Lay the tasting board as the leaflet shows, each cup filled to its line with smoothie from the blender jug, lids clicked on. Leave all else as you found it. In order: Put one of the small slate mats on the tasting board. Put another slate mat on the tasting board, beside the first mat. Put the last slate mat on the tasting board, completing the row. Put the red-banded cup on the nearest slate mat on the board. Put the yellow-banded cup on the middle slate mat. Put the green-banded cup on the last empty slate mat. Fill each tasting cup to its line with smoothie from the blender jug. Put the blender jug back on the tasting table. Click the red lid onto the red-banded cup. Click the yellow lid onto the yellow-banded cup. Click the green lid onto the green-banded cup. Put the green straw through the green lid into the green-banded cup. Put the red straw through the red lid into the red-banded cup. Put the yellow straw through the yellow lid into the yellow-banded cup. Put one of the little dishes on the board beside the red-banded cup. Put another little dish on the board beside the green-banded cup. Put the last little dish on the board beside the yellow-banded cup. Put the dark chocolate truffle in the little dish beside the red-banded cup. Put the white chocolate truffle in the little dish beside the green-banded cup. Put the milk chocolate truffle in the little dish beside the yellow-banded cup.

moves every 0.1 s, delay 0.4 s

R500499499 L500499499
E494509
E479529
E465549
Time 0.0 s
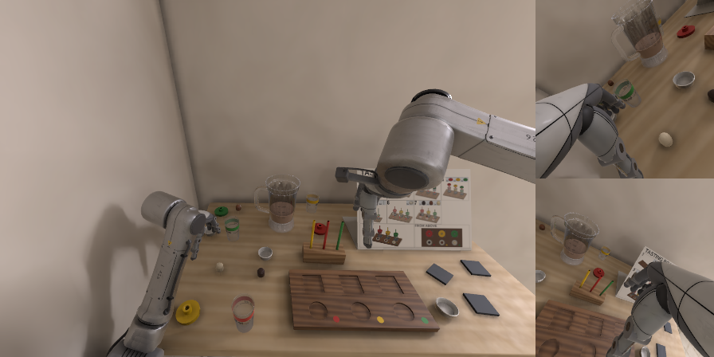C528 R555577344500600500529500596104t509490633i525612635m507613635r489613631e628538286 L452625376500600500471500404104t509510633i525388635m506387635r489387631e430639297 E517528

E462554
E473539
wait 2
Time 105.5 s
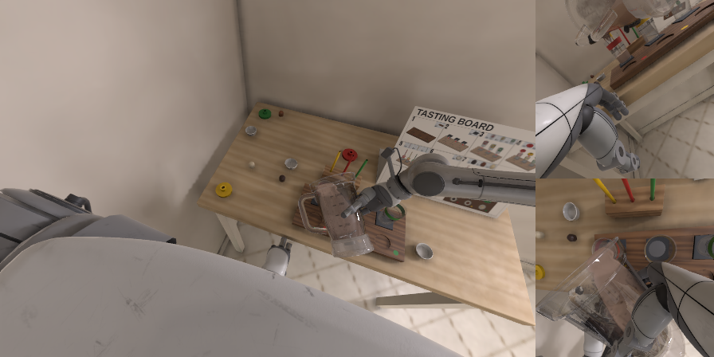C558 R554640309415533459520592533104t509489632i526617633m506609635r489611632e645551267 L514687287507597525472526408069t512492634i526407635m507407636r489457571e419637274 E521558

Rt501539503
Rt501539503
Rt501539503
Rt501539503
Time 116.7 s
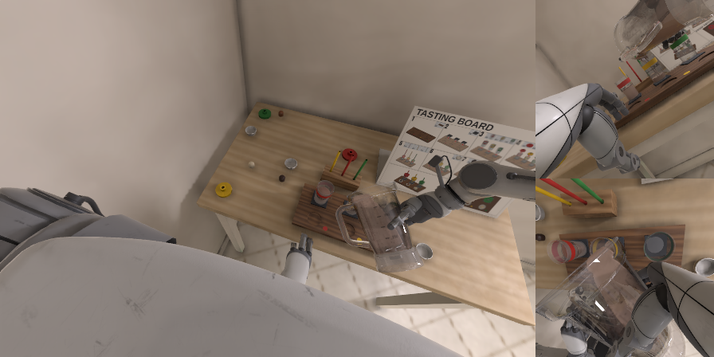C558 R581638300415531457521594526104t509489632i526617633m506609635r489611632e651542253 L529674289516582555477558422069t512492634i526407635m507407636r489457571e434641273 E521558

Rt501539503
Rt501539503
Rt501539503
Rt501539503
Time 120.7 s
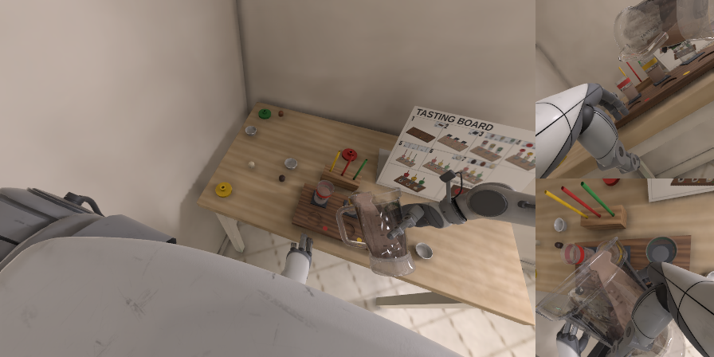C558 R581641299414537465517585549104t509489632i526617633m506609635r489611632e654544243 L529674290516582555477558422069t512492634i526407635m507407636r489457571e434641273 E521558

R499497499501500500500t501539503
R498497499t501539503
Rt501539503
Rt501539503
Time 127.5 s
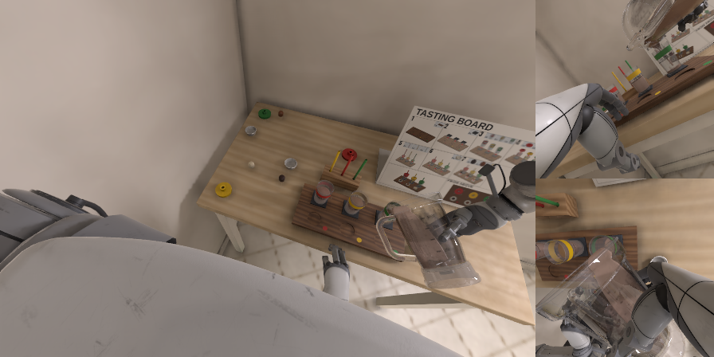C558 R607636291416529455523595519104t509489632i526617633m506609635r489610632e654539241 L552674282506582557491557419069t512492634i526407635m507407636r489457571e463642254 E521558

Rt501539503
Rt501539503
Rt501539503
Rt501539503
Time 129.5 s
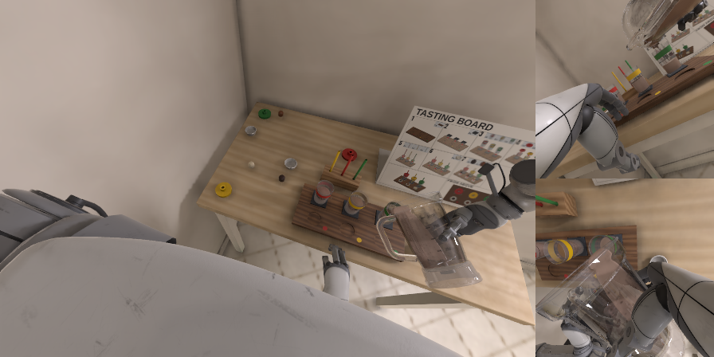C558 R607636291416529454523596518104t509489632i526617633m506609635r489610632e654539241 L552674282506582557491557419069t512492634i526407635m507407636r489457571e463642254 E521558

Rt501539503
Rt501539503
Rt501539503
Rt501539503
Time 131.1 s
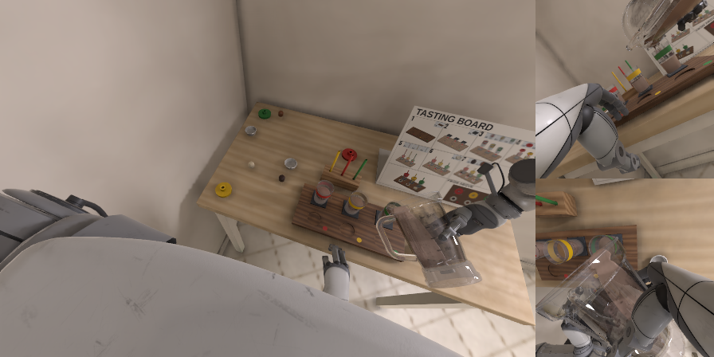C558 R607636292416528454523596518104t509489632i526617633m506609635r489610632e654539242 L552674282506582557491557419069t512492634i526407635m507407636r489457571e463642254 E521558

Rt501539503
Rt501539503
Rt501539503
Rt501539503
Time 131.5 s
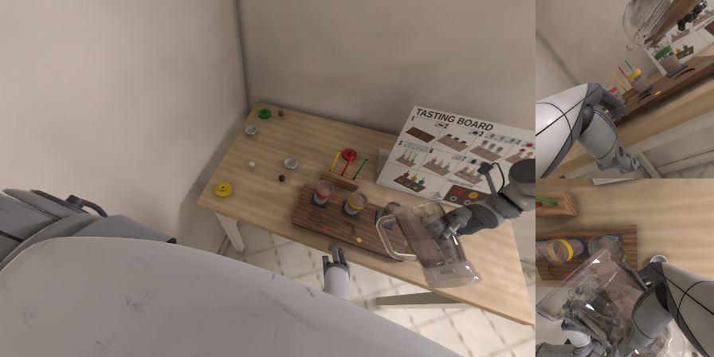C558 R607636292416528454523596518104t509489632i526617633m506609635r489610632e654539242 L552674282506582557491557419069t512492634i526407635m507407636r489457571e463642254 E521558

Rt501539503
R499499498502500500500t501539503
R499504496508500501500t501539503
R500509494514500502500t501539503
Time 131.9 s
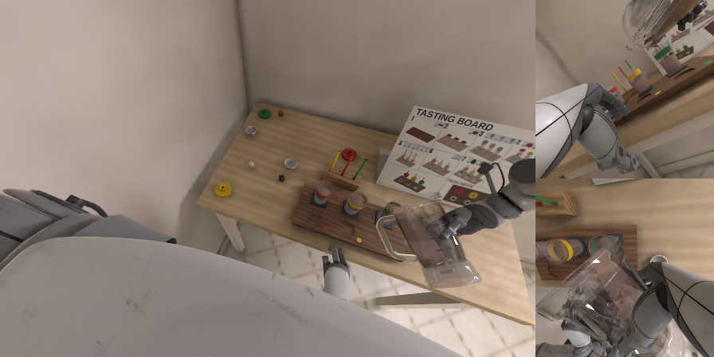C558 R607636292416528454523596518104t509489632i526617633m506609635r489610632e654539242 L552674282506582557491557419069t512492634i526407635m507407636r489457571e463642254 E521558

R500510493516500502500t501539503
R500508494515500502500t501539503
R500505496512500502500t501539503
R499502498509500502500t501539503
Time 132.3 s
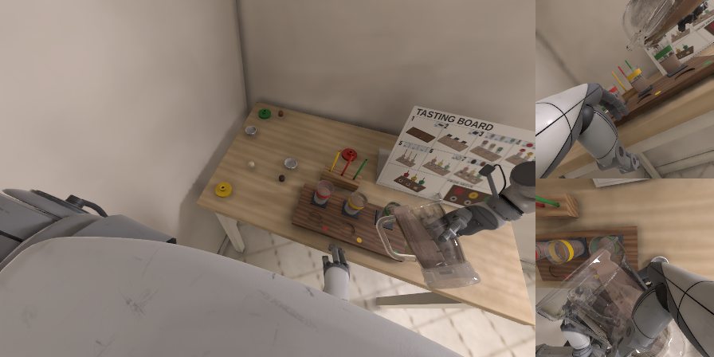C558 R607637291416530455522595522104t509489632i526617633m506609635r489610632e654539240 L552674281506582557491557419069t512492634i526407635m507407636r489457571e463642254 E521558

R499498498506501501500t501539503
R498496499504501501500t501539503
R498496499t501539503
R499497499501500500500t501539503
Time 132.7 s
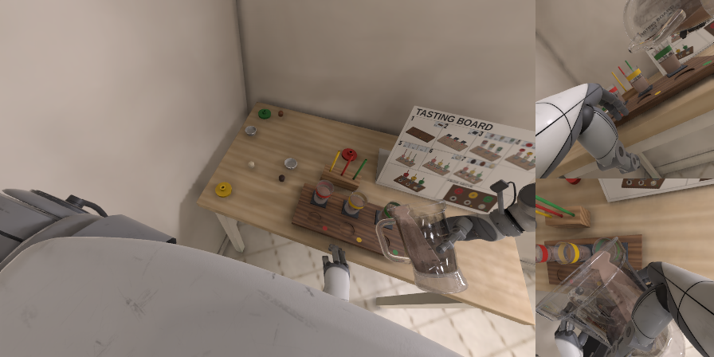C558 R607641290415536462519589542104t509489632i526617633m506609635r489610632e655541232 L552674282506582557491557419069t512492634i526407635m507407636r489457571e462642255 E521558

R499497499501500500500t501539503
Rt501539503
Rt501539503
R499498499500500500500t501539503
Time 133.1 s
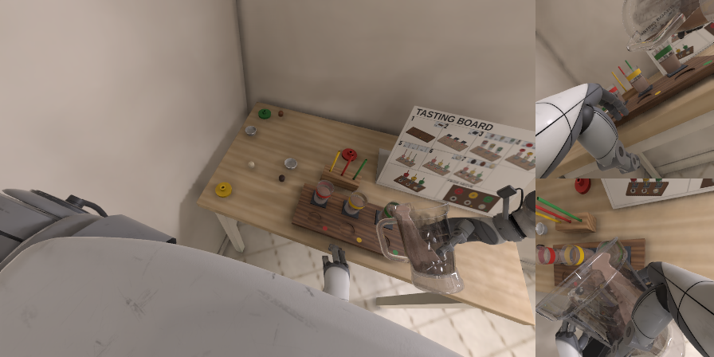C558 R607641290414537465517586548104t509489632i526617633m506609635r489610632e656541229 L552674282506582557491557419069t512492634i526407635m507407636r489457571e463642255 E521558

Rt501539503
Rt501539503
Rt501539503
Rt501539503
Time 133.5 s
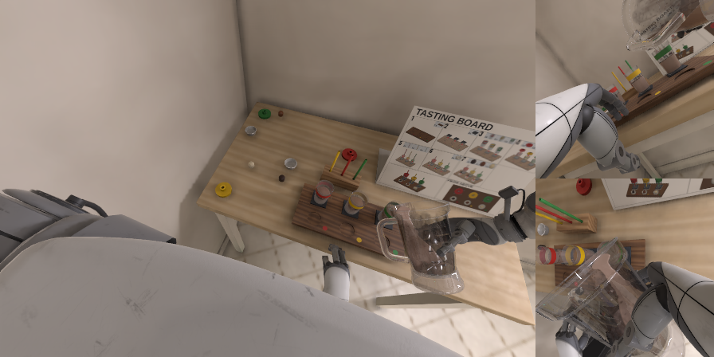C558 R607641289414537465517585549104t509489632i526617633m506609635r489610632e656540229 L552674282506582557491557419069t512492634i526407635m507407636r489457571e463642255 E521558

Rt501539503
Rt501539503
Rt501539503
Rt501539503
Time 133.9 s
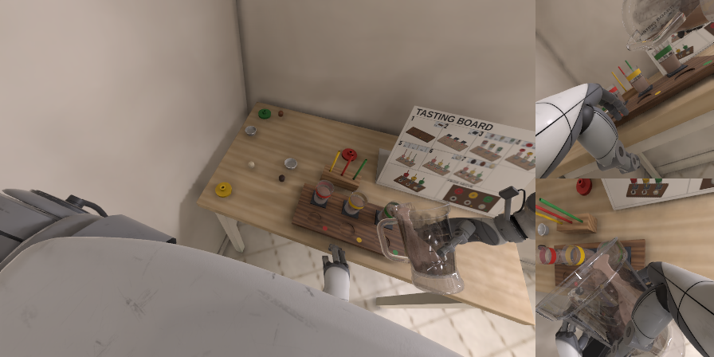C558 R608641289414537466517585549104t509489632i526617633m506609635r489610632e656540229 L552674282506582557491557419069t512492634i526407635m507407636r489457571e463642255 E521558

Rt501539503
Rt501539503
Rt501539503
Rt501539503
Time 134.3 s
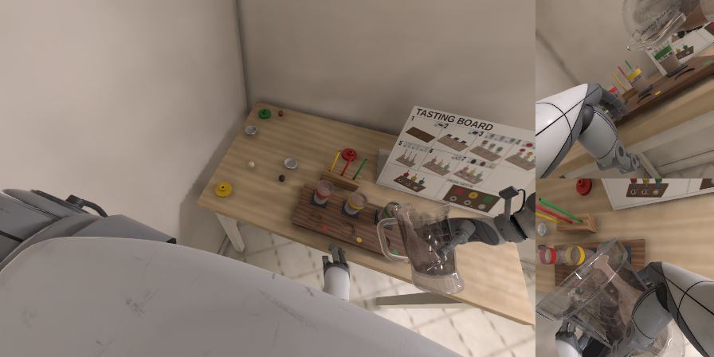C558 R608641289414537465517585549104t509489632i526617633m506609635r489610632e656540229 L552674282506582557491557419069t512492634i526407635m507407636r489457571e463642255 E521558

R498496499t501539503
R498488500499500500500t501539503
R497476501497500499500t501539503
R494463505t501539503
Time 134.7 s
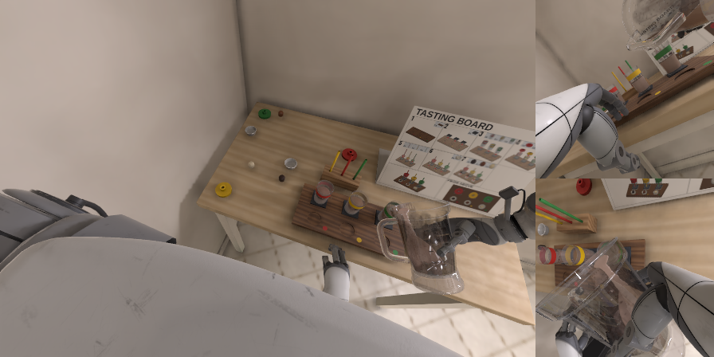C558 R608641289414537465517585549104t509489632i526617633m506609635r489610632e656540229 L552674282506582557491557419069t512492634i526407635m507407636r489457571e463642255 E521558

R490453511t501539503
R484452519t501539503
R478456527t501539503
R473465534t501539503e497491526
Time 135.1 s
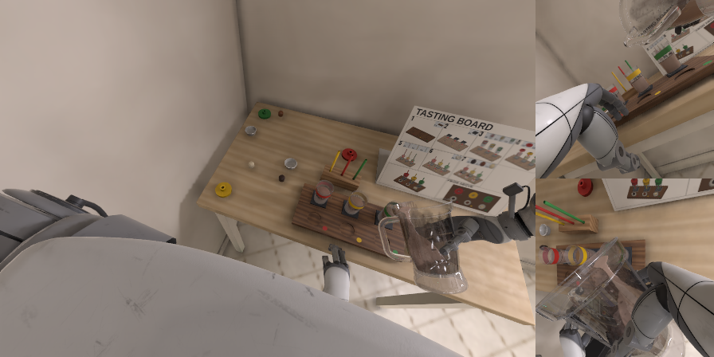C558 R607637290414537465518586548104t509489632i526617633m506609635r489610632e655538227 L552674282506582557491557419069t512492634i526407635m507407636r489457571e462642255 E521558

R469474539t501539503
R466483542t501539503
R465489543t501539503
R465491543t501539503
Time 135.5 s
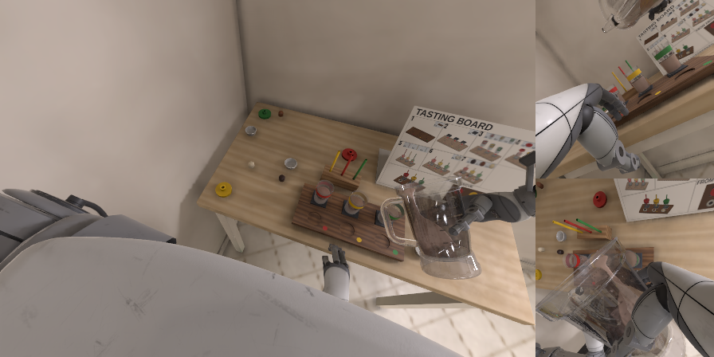C558 R601618297414538465519586547104t509489632i526617633m506609635r489610632e655531228 L552674282506582557491557419069t512492634i526407635m507407636r489457571e463642255 E521558

R465491543t501539503
R467492543503501501500t501539503e487506541
R468492545507502501500t501539503e486503537
R471492546511503502500t501539503e487504531
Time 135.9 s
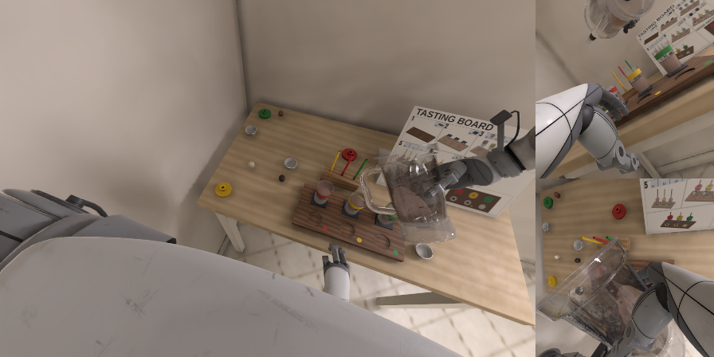C558 R588611314414537464518587547104t509489632i526617633m506609635r489610632e653531244 L553674282506582557491557419069t512492634i526407635m507407636r489457571e463642254 E521558

R474492547512503502500t501539503
R478492548513504502500t501539503
R480492550515504502500t501539503
R483492550515504502500t501539503
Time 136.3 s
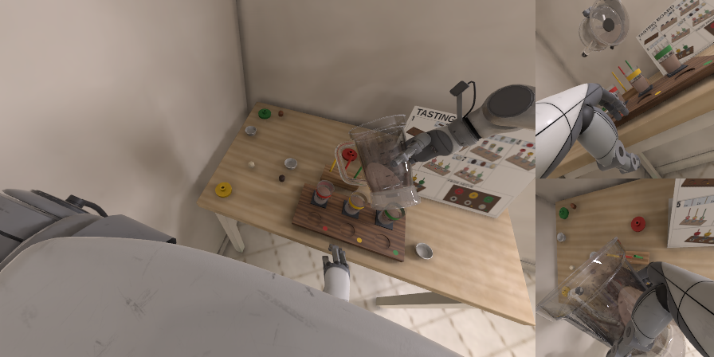C558 R574608333414538466517585550104t509489632i526617633m506609635r489610632e647533261 L553674281506582557491557419069t512492634i526407635m507407636r489457571e463642254 E521558

R485492551515504502500t501539503
R488491552516505501500t501539503e484511523
R490492553517505501500t501539503e482510524
R491492553517505501500t501540503
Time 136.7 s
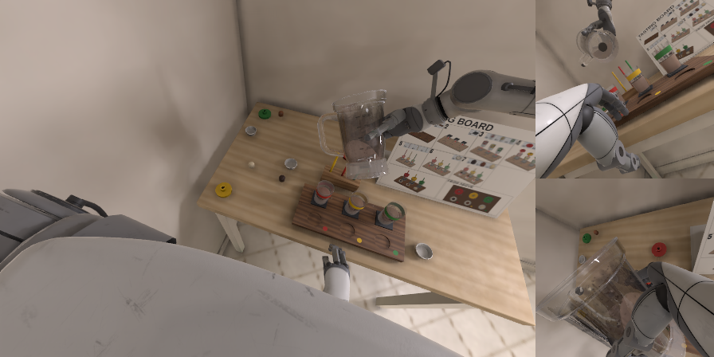C558 R565606355412540477517574565104t509489632i526617633m506609635r489610632e641536273 L553675281506582557491557419069t512492634i526407635m507407636r489457571e463642254 E521558

R492494553517505501500t501540503
R492500552517505501500t501540503
R492507550516505501500t501540503
R493520545516504500500t501540503
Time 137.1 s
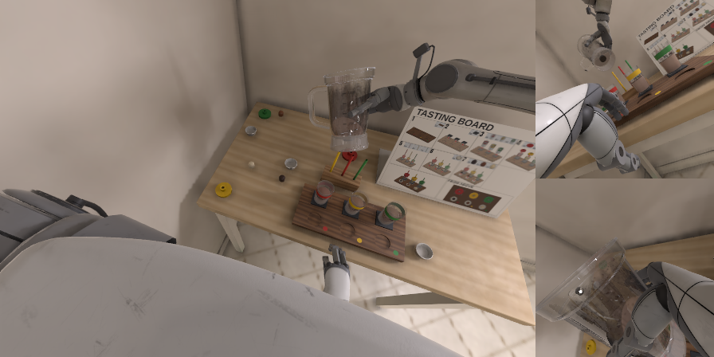C558 R559603377410542490519559578104t509489632i526617633m506609635r489610632e634541283 L553674281506582557491557419069t512492634i526407635m507407636r489457571e463642254 E521558

R494532538516504500500t501540503
R496544526516505500500t501540503e471554510
R498550515516505500500t501540503e473558500
R500554505515505500500t501540503
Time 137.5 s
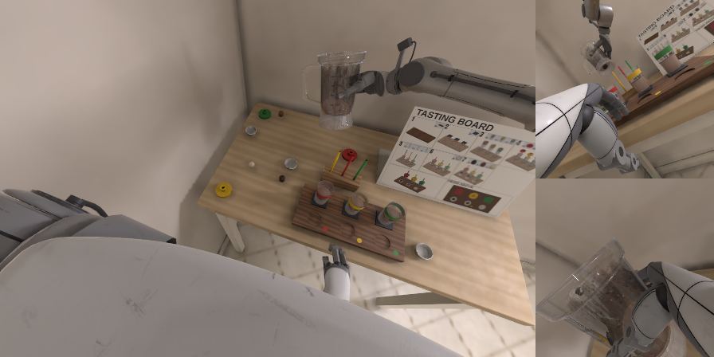C558 R555604400409541504522540589104t509489632i526616633m506609635r489610632e624552293 L553675281506582557491557419069t512492634i526407635m507407636r489457571e463642254 E521558

R500555500514505499500t501540503
R501554498512504499500t500540503
R501550497510504499500t500540503r500497500
R500541496507503500500t500540503i498473506m501480499
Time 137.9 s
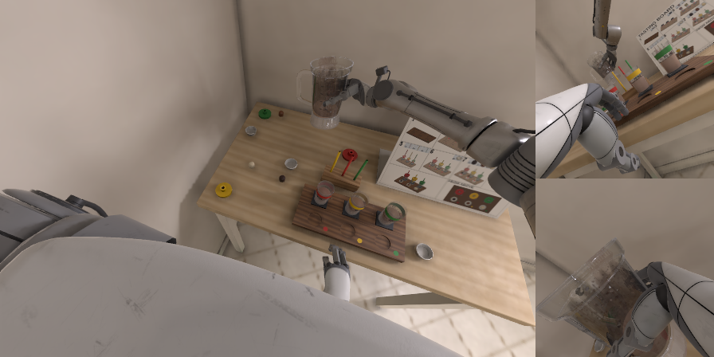C558 R553621413409538517526520595104t509489632i526616633m506609635r489610632e612573296 L553674281506582557491557418069t512492634i526407635m507407636r489457571e463642253 E521558

R499529497t500540503
R498516497t500540503r500496501
R499506497t500540503
Rt500540503
